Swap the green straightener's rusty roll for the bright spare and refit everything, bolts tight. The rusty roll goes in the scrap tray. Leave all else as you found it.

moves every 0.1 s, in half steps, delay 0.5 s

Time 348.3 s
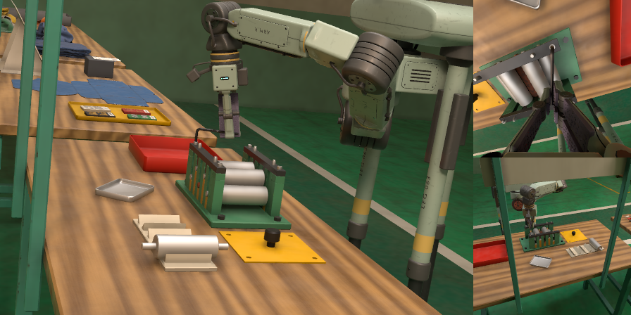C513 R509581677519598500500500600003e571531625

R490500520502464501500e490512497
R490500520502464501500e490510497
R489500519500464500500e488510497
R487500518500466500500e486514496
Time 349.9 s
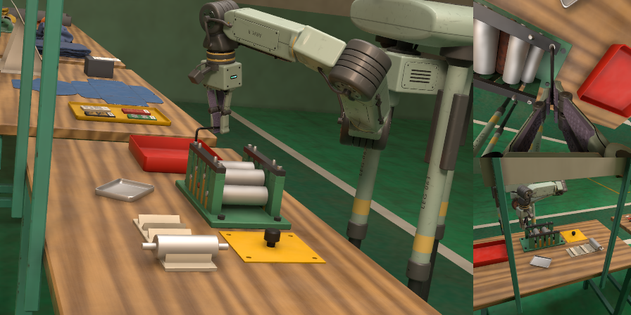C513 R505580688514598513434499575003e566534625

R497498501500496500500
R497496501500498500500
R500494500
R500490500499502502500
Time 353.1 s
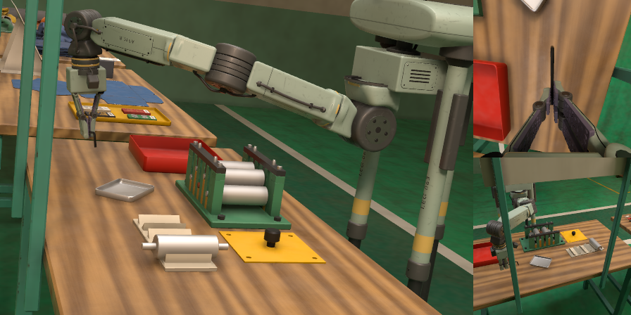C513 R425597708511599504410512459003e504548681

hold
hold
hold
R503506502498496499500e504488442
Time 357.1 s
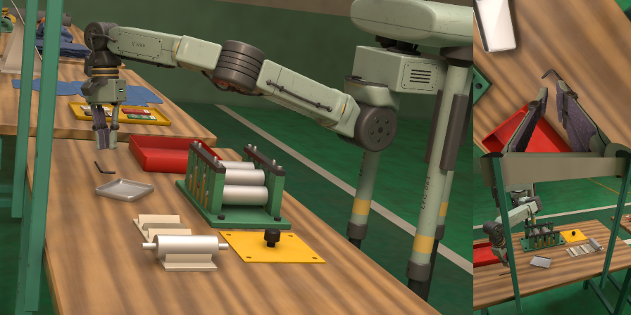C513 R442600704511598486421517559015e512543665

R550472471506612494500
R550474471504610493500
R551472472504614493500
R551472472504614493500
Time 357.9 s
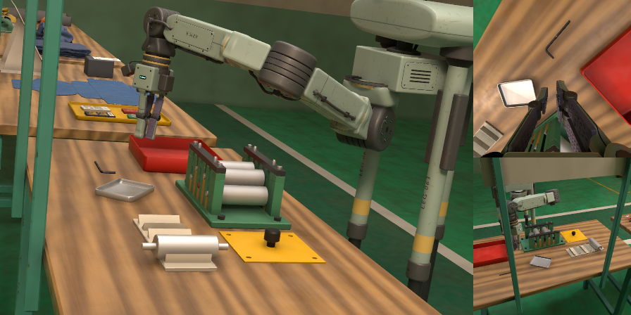C513 R464588691492599493565510575015e536541637

R553486473497612493500e542490481
R550492474497612493500e542488483
R549498473496612495500e540494484
R547504477496614495500e540492487
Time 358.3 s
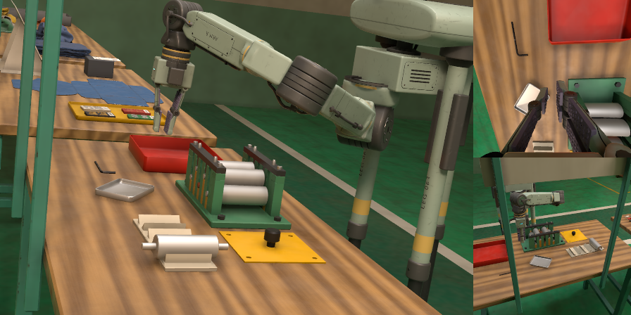C513 R475583685493600501600507504015e546546629

R534512483498614496500e528502489
R520518491497612498500e518502492
R510524494498614499500e502522492
R507524497498606499500e492538490
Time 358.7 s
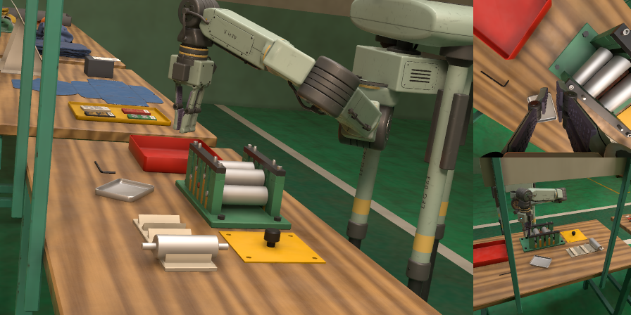C513 R486581680498600501572502430015e555544624

R503516499500566500500
R500506500500528500500
hold
R500500500
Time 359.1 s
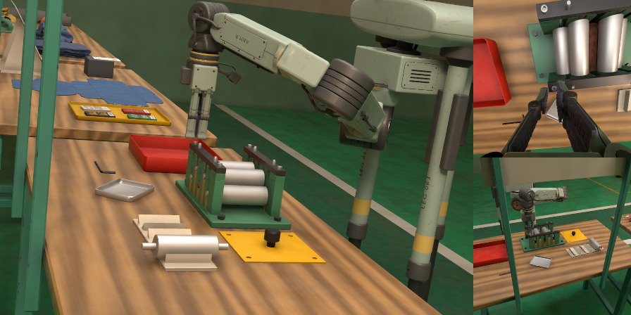C513 R491584677500600500497500400015e560545622

R500500500500490500492
R500500500500452500500
R500500500500410500500
R497500501500390500500
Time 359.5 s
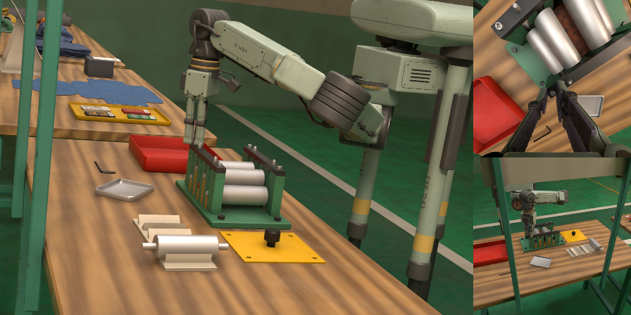C513 R492586677500600500467500406015e558550621

R497500501500386500500e521448512
R498500499500384500500
R498500499500384500500e514468508
R498500499500386500500e507484504
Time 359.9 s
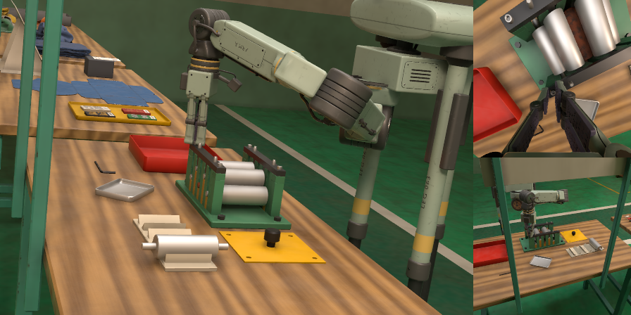C513 R492586677500600500500500400007e560546622

R498500499499384502500e500502500
R498500499499384502500e500500500
R498500499500384500500e499504497
R498500499500386500500e499504497
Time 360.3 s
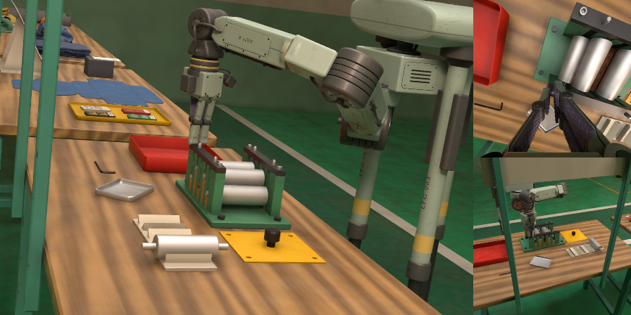C513 R491586677500600500574500433006e563537624

R499500497500386500500e503502499
R501500498499382502500e504496500
R501500498499386502500e506494501
R501500498500386500500e501502498
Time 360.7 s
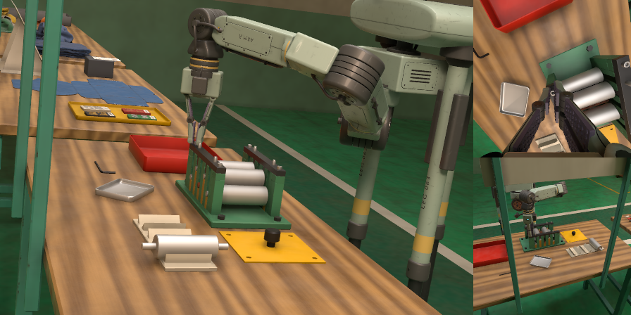C513 R491586677500600500599500511006e564537624

R501500498500382500500e503498499
R500500500500384500500e501502498
R500500500499386502500e503500499
R500500500499386502500e503500499
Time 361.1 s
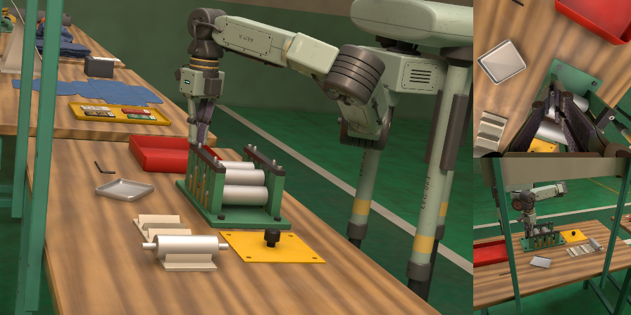C513 R491586676500600500559500581006e564536624

R502500501499382502500e501502498
R502500501500384500500e502498501
R502500501500386500500e498504499
R499500502500384500500e502496501
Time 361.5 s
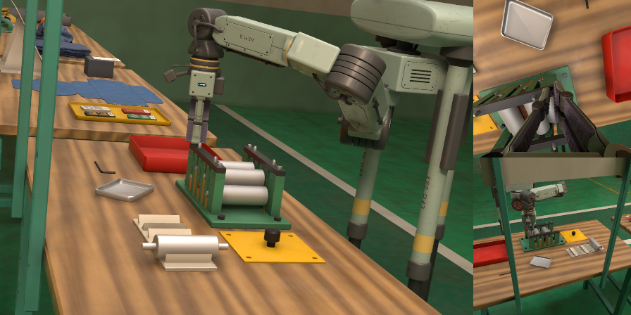C513 R492586676500600500480500598006e564537624

R499500502500386500500e498502499
R499500502500386500500
R499500502500392500500e508480507
R499500502499418502500e500500500
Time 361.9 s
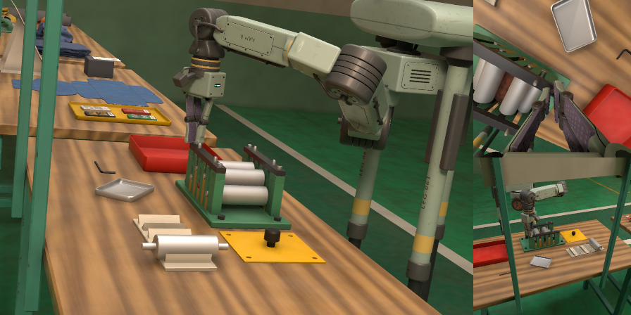C513 R492586676500600500413500549006e564537624

R499502502500458500508
R500502500500528500500
R500502500500588500500
R499502497500618500500e476556486
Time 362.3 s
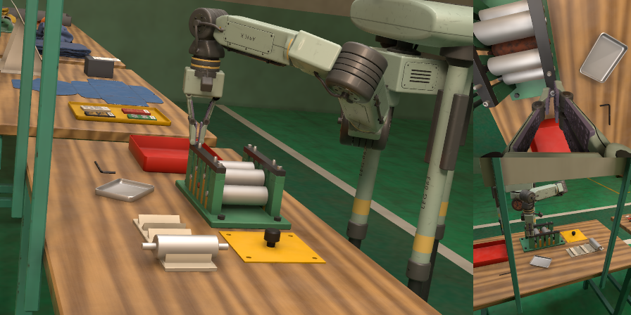C513 R492586677500600500405500470006e565534625

R499500497500624500500e481546489
R498500499500624500500e490520497
R500500500498624499500e497508498
R499500497498622499500e497502501
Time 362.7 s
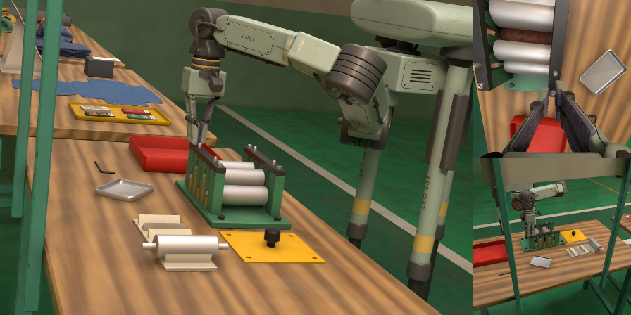C513 R492586677500600500402500481014e564539623

R498500499500624500500e502496501
R498500499500624500500e500500500
R498500499500622500500e502494501
R497500501501622498500e497500501
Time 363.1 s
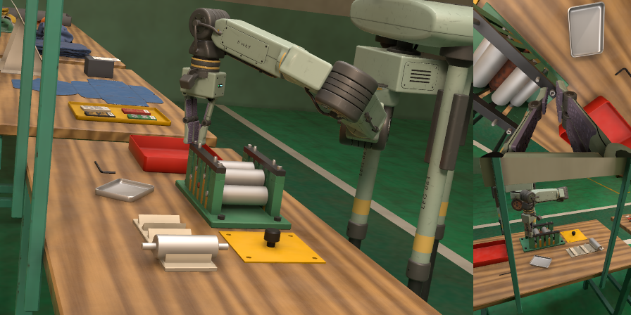C513 R492586676500600500423500564014e561545622

R499500502501624498500e499496502
R499500502500622500500e497508498
R500500500500620500500e501502498
R499500502500624500500e500498500
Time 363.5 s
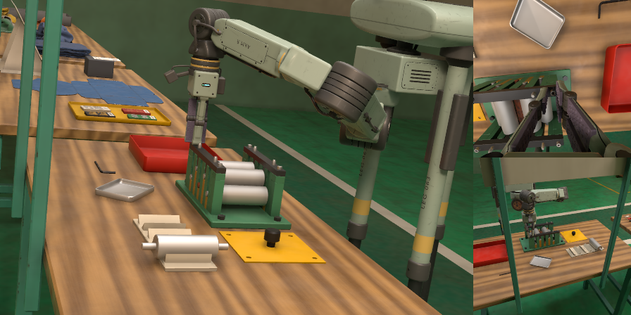C513 R491586676500600500502500600014e561545622

R499500502500622500500e499498502
R499500502500624500500e497502501
R499500502500622500500e497502501
R499498502500622500500e502494501
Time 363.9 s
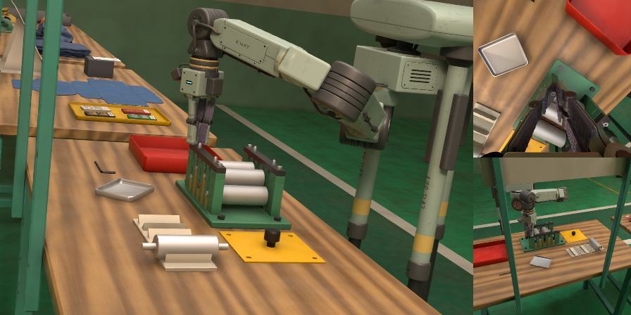C513 R491586676500600500579500561014e560545622

R502500501500620500500e497502501
R502500501501622498500e502496501
R502500501501622498500e496506500
R502500501500622500500e500500500
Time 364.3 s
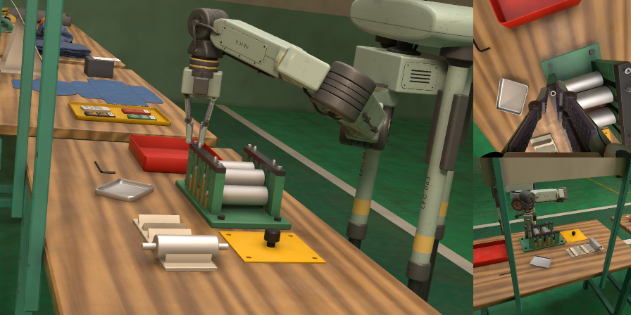C513 R491586677500600500597500476014e560545622

R502500501500622500500
R503500499500622500500e489530496
R502502501500614500500e497510498
R500502500500572500500e506488501
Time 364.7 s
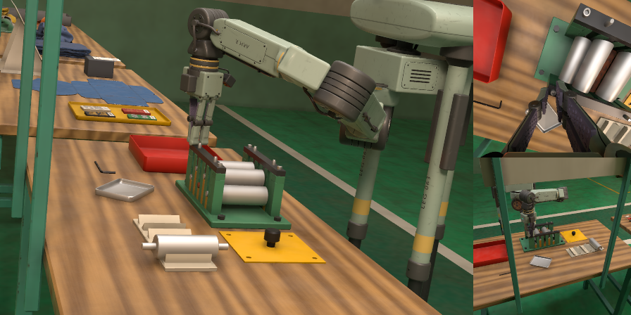C513 R491586677500600500543500410014e560545622

R500498500500528500500
hold
hold
R500500500500450500493
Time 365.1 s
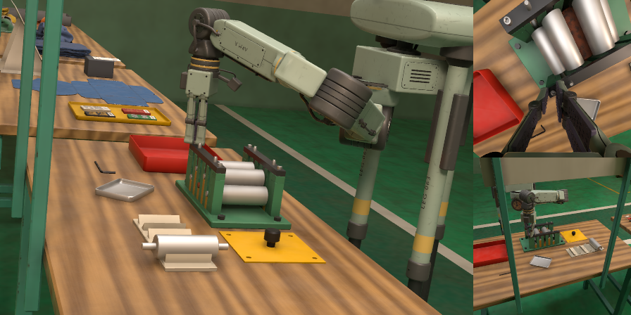C513 R492586677500600500458500409014e559548621

R500500500500402500500
R500500500500380500500
R499500502500380500500
R497500501500380500500e511470509
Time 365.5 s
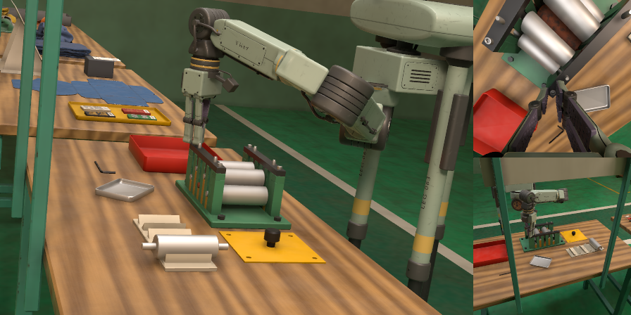C513 R492586677500600500447500415014e559547622

R498500499500378500500e503484507
R498500499500380500500e500498500
R498500499500380500500e498502499
R498500499499378502500e502496501
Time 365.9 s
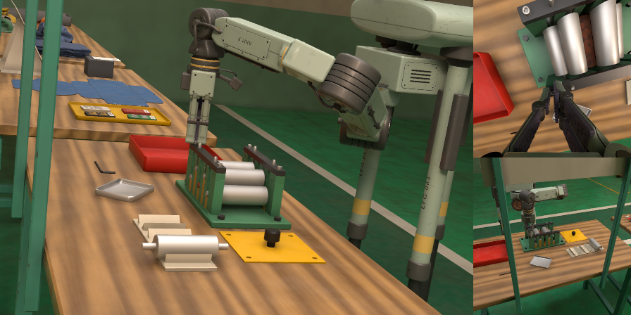C513 R492586677500600500522500402006e563539624

R498502499499378502500e500502500
R498502499500378500500e502498501
R499502497500380500500e501502498
R499502497500380500500e501502498
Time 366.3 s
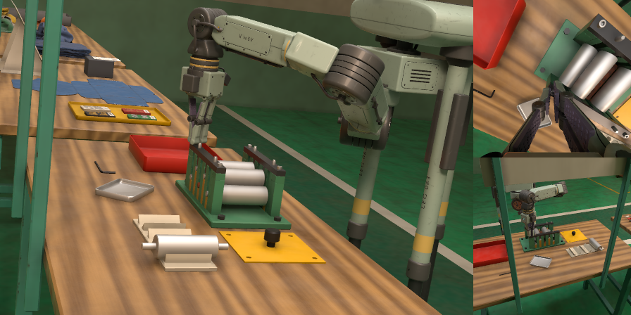C513 R491586677500600500589500454006e563537624

R501500498499378502500e503500499
R501502498499380502500e503502499
R501502498499380502500e500502500
R500502500500378500500e501502498
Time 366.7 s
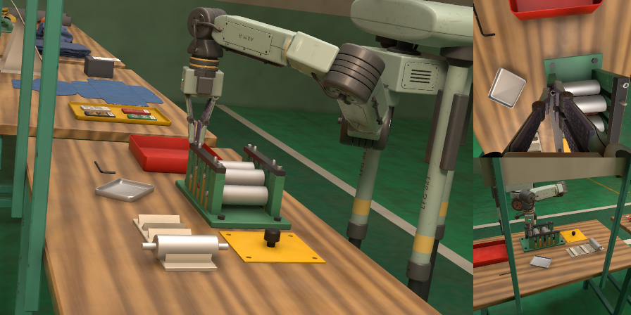C513 R491586676501600500592500539005e564536624

R500502500500380500500e502504497
R500502500500380500500e505498499
R502502501499380502500e501502498
R502502501499382502500e504496500
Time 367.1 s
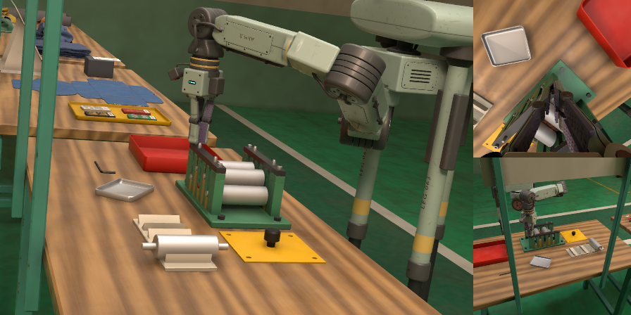C513 R491586676500600500528500596005e564537624

R502502501500380500500e500500500
R499502502500378500500e498510496
R499502502500380500500e499498502
R499502502500382500500e502496501
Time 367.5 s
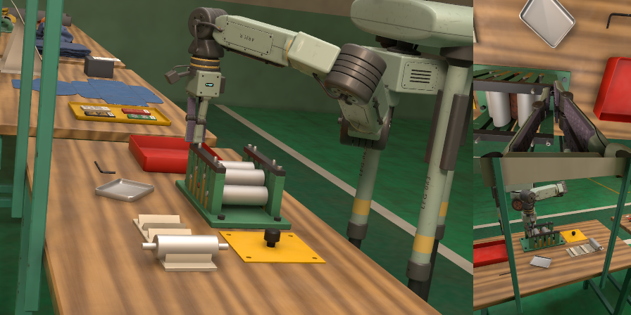C513 R492586676500600500444500583005e564536624

R499502502500384500500e502490504
R499502502500416500500
R500502500500458500508
R500502500500528500500
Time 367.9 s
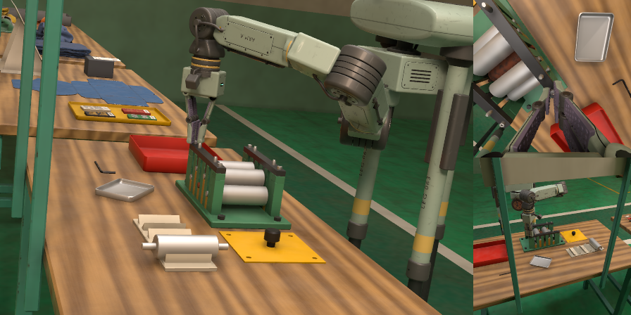C513 R492586677500600500401500510005e564537624

R500502500500588500500e482542487
R498502499500620500500
R499500497500624500500
R501498498500622500500e487528495
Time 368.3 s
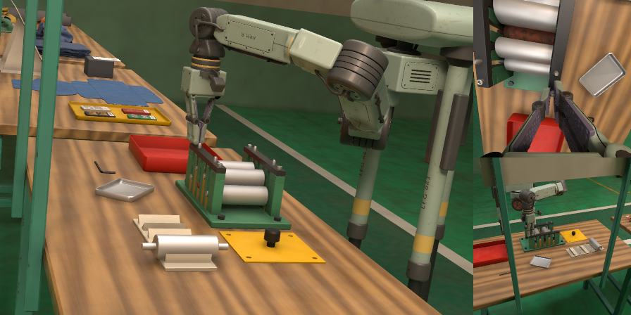C513 R492586677500600500412500452006e565534625

R500500500498620499500e492514498
R498500499498622499500e497498501
R498500499500622500500e500498500
R498500499500622500500e503498499
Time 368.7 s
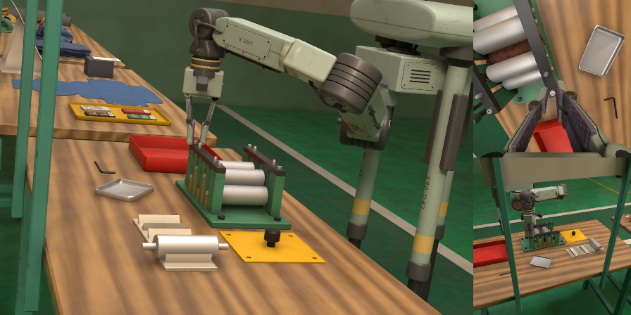C513 R492586676500600500403500524014e562543622

R498500499500622500500e498506499
R498500499500624500500e497502501
R497500501501624498500e499496502
R499500502500624500500e497502501
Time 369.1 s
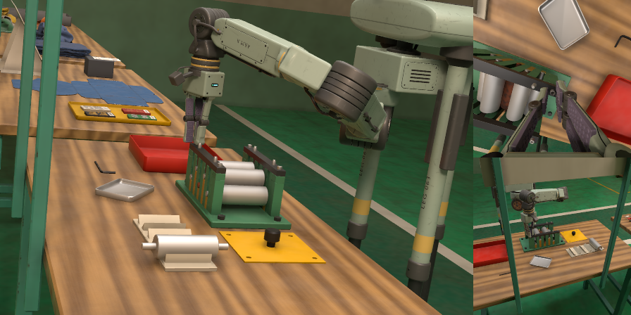C513 R492586676500600500458500591014e561544622

R499500502500622500500e502496501
R499500502500622500500e496504500
R499500502500622500500e499496502
R499500502500624500500e497502501
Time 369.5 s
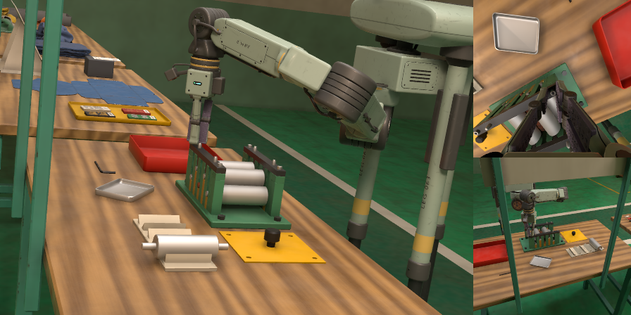C513 R491586676500600500543500590014e561545622

R500500500500624500500e498496503
R501500503500622500500e500500500
R502500501500622500500e499498502
R502500501500622500500e497502501
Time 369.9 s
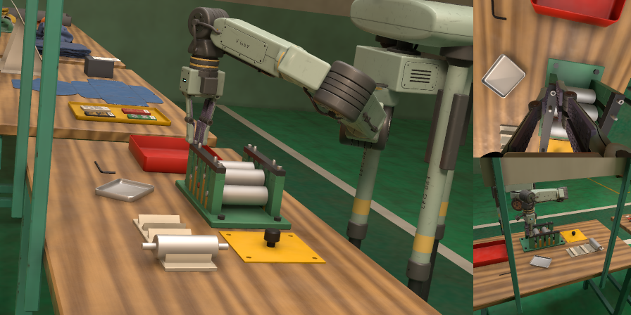C513 R491586677500600500597500523014e560545622

R502500501500622500500e497504501
R502500501500624500500e502496501
R502500501498622499500e497502501
R503500499498622499500
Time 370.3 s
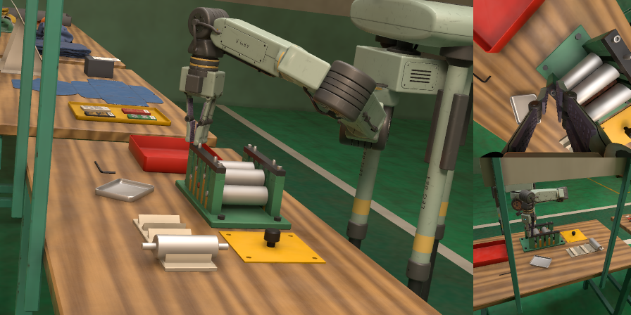C513 R491586677500600500578500438014e560545622

R500502500501614498500
R500502500501572498500
R501500498500528500500
hold
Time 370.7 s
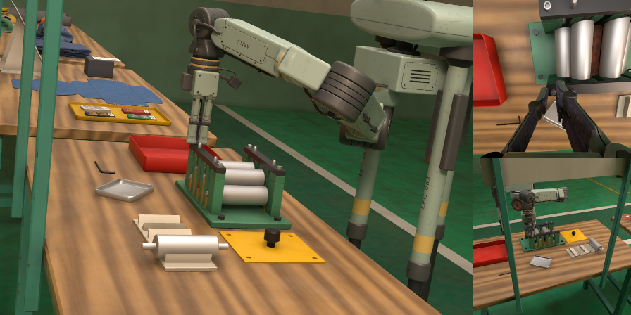C513 R492586677500600500501500400014e560545622

R500500500
R499500502500490500493
R499500502500450500500e510474503
R500500500500408500500
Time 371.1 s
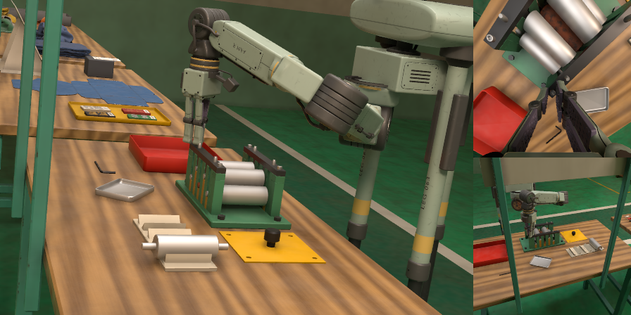C513 R492586677500600500449500414014e557552621

R498500499500386500500
R499500502500382500500
R497500501500382500500e522446513
R498500499500380500497e518454513
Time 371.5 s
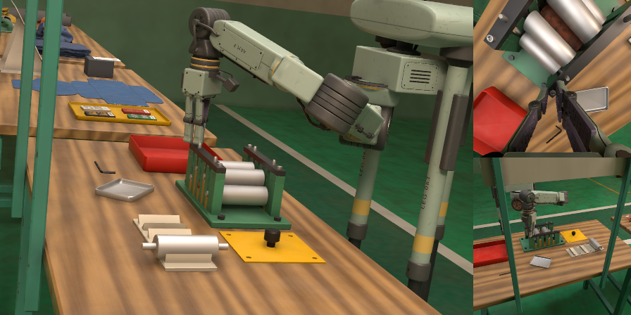C513 R492586677500600500462500408010e558549621

R498500499499380502500e508478507
R498500499499380502500e499498502
R498500499500382500500e502496501
R498500499500380500500e500502500
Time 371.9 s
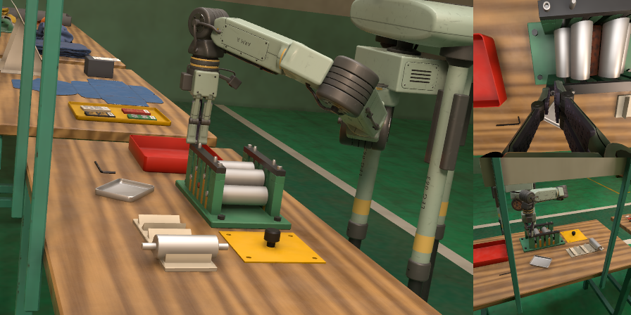C513 R491586677500600500543500410007e563539623

R498500499499382502500e502498501
R498500499499378502500e501502498
R498500499500378500500e498508496
R499500497500382500500e501502498
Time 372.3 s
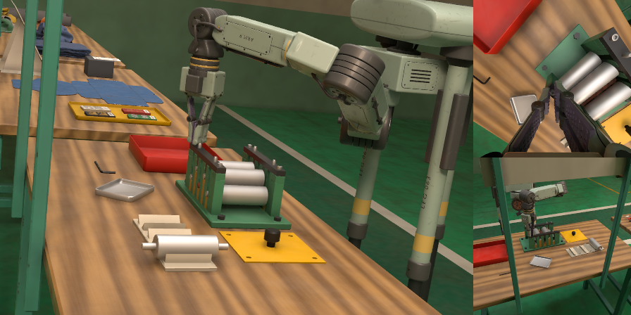C513 R491586677500600500597500476007e564536624

R501500498500378500500e501504498
R501500498499378502500e505498499
R502500501499380502500e503500499
R502500501499380502500e500500500
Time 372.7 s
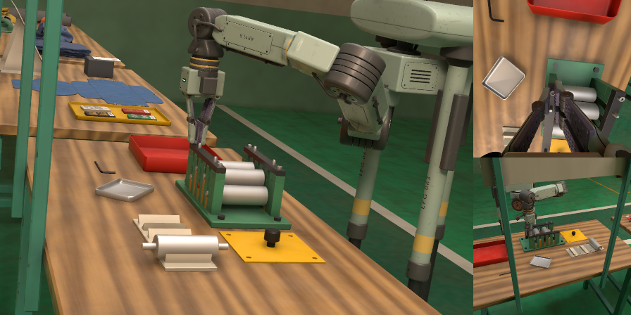C513 R491586676500600500582500558006e564537624

R502500501500382500500e502496501
R502500501500380500500e501500498
R501500503500380500500e502496501
R501500503500380500500e500500500
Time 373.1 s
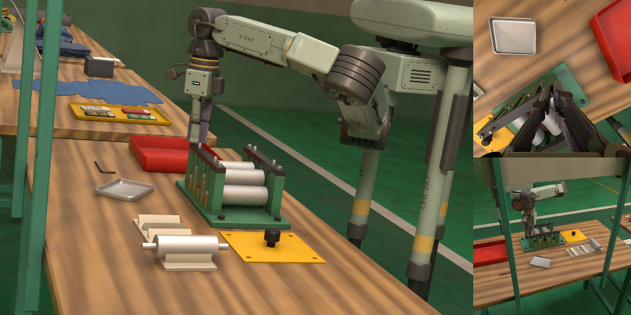C513 R491586676500600500507500600004e564537624

R499500502499378502500e497508498
R499500502499380502500e502498501
R499500502499380502500e501494503
R499500502500388500500e504488505
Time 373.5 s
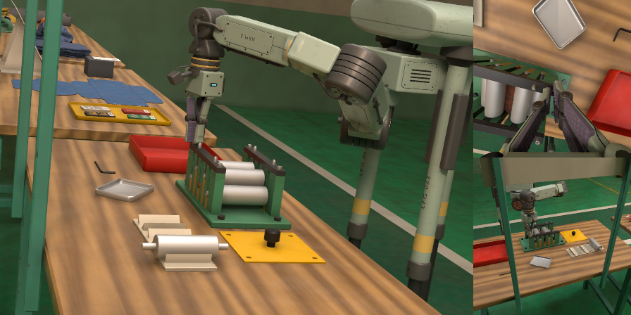C513 R492586676501600500429501570004e564536624

R499500502500414500500
R497500501499458502508
R498500499499528502500
R498500499500588500500e481544484
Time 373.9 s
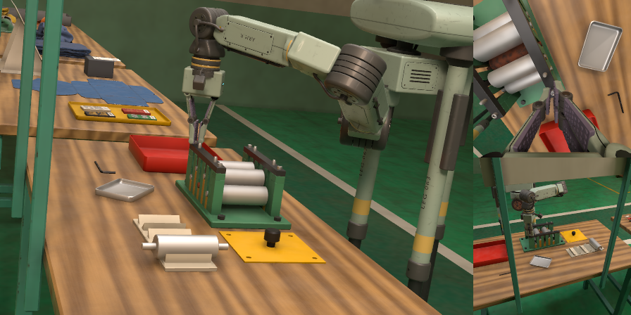C513 R492586677500600500400500491004e564536624

R497500498500618500500
R494500499502624501500
R494500499502624501500e487530495
R494500499500626500500e490518497
